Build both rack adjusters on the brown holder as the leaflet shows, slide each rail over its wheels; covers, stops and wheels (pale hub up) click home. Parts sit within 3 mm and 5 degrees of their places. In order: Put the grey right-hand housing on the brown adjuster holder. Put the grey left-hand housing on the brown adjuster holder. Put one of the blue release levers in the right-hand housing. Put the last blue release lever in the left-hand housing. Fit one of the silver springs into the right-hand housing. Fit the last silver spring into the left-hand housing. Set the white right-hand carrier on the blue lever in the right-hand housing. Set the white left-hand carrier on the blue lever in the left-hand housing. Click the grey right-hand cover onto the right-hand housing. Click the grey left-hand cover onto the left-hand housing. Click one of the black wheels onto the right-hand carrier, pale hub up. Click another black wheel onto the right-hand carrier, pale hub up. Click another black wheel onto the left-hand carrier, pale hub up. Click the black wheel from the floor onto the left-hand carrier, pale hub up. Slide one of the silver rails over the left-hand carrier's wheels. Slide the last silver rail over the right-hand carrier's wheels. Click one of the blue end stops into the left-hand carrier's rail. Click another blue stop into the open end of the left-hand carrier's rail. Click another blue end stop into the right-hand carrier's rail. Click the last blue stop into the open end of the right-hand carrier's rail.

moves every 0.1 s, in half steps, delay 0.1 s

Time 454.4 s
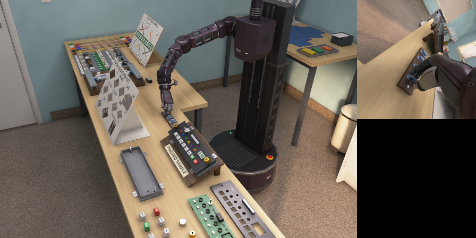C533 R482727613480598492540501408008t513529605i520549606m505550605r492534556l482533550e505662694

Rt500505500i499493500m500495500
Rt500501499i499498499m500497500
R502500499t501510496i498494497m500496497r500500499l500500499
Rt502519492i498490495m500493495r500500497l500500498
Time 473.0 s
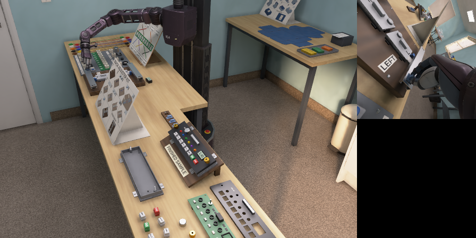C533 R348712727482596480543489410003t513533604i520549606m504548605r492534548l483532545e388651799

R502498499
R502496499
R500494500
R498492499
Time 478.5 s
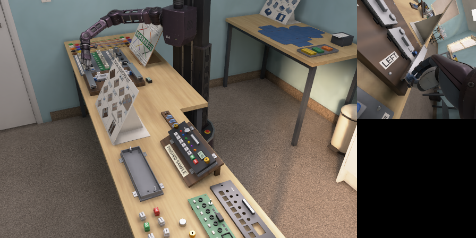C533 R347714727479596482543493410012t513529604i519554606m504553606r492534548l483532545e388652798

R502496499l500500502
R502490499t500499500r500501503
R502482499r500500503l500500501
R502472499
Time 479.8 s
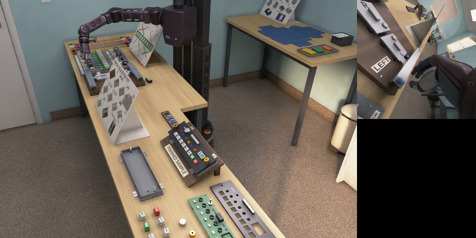C533 R347703726479596482543493410014t513527604i520553605m505553605r492533556l482533550e389649800

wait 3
R522498488501502498500t500497500i500502500m500502500
R543498476501504498500
R564500461503504497500
R578500453505506495500
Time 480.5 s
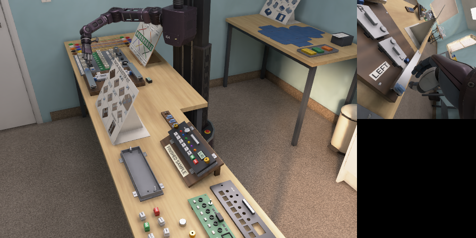C533 R352703723480597484542493409018t513524604i520555605m505555605r492533556l482533550e389648801

R593500445505506495500
R600500441505508495500e494494485
R603500438504508493500e491494474
R603500436504508493500
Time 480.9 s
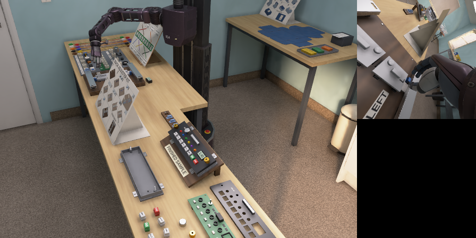C533 R371703712482598488537495407019t513524604i520555605m505555605r492533556l482533550e388648800

R603502438504508493500
R603502438504508493500
R603500438504508491500
R601500439504508491500
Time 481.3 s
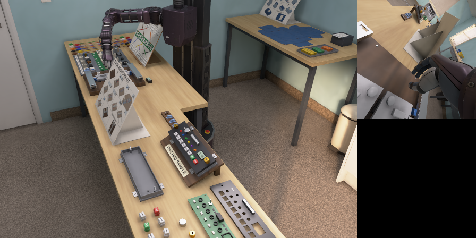C533 R393704699487599492531497405019t513524604i520555605m505555605r492533556l482533550e386648790

R600500441504508493500e493506423
R593502445505508495500
R580500453503506495500
R566500461500504494500
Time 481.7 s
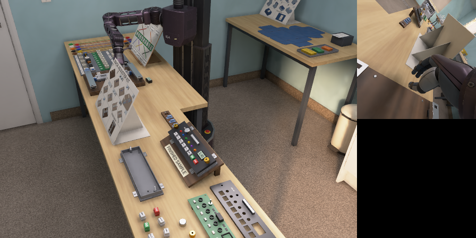C533 R412704687491600496526498403019t513524604i520555605m505555605r492533556l482533550e384650774

R550500471501504496500
R538500481
R522500490
hold
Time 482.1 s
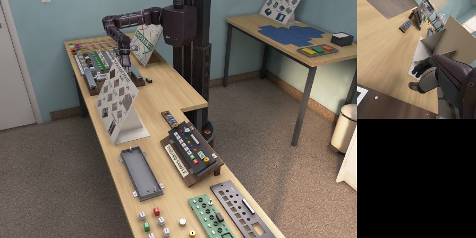C533 R422704681494600497524499403019t513524604i520555605m505555605r492533556l482533550e385652763

hold
R500498500
B500501501
B502508510
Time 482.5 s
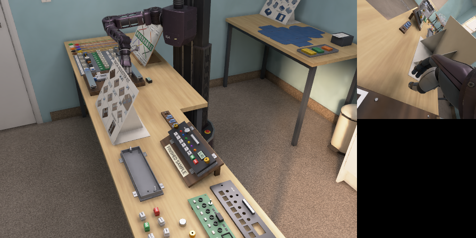C533 R422704681494600497524498403019t513524604i520555605m505555605r492533556l482533550e386653762

B504521527
B506534544
B507543556
B508546559
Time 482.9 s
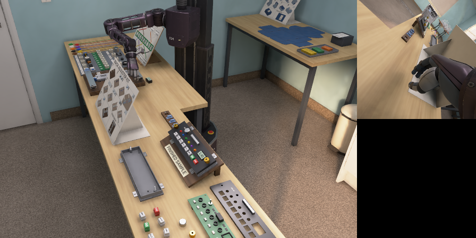C533 R438704666494600496533498406019t513524604i520555605m505555605r492533556l482533550e392653747

B508543555
B506534545
B504521528
R498498507499500498500
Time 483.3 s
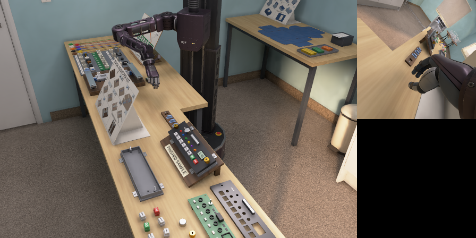C533 R467704644494600496547499412019t513524604i520555605m505555605r492533556l482533550e411653714

hold
hold
hold
hold
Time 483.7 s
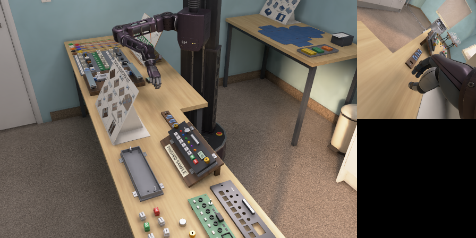C533 R466704645495600495547498412019t513524604i520555605m505555605r492533556l482533550e411653714

hold
hold
hold
R512500482
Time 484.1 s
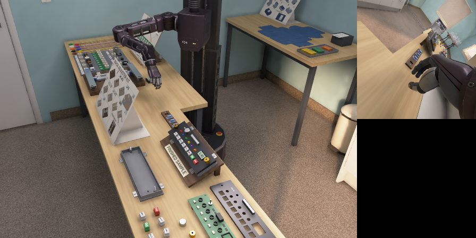C533 R467704644495600495547498412019t513524604i520555605m505555605r492533556l482533550e411653714

R522502459502502499500
R533504433501504498500
R541504416501504498500
R546504406503504497500
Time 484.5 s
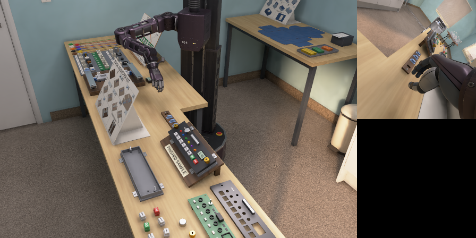C533 R472705632497600497546499411019t513524604i520555605m505555605r492533556l482533550e417654702

R549504399503504497500
R551504399501506498500
R546504406499506498500
R540506420499504498500
